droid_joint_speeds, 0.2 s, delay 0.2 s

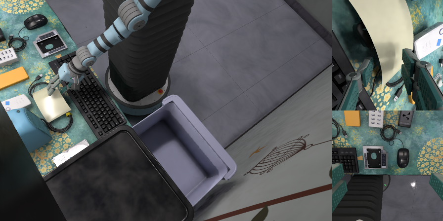R joints 68 0 46 0 -114 0, 552 -212 366, 0 0 -100, 0 -100 0, 120. L joints 30 -7 29 -4 -17 -103, 550 126 54, 66 -10 -74, 70 -27 66, 44. Torso joints 503. Camera 559 669 982, -35 -21 -91, -79 58 18

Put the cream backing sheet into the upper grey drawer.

[0.00, 0.00, 0.00, 0.00, 0.00, 0.00, 0.00, 0.01, 0.00, -0.03, -0.01, 0.02, 0.01, 0.97, 0.000]
